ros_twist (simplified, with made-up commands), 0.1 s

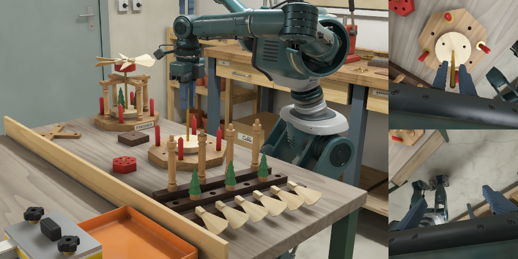R 304 -325 360, 0 0 -100, 0 -100 0, 110. L 452 226 158, 0 0 -100, -75 -66 0, 22. Base. Camera 787 1428 500, -27 -91 -32, -96 28 1

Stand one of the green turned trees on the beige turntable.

right_twist: {linear: {x: 0.000, y: 0.000, z: 0.000}, angular: {x: 0.00, y: 0.00, z: 0.00}}
right_gripper: {position: 0.110}
left_twist: {linear: {x: -0.001, y: 0.000, z: 0.110}, angular: {x: 0.00, y: 0.00, z: 0.00}}
left_gripper: {position: 0.022}
cmd_vel: {linear: {x: 0.000, y: 0.000}, angular: {z: 0.00}}
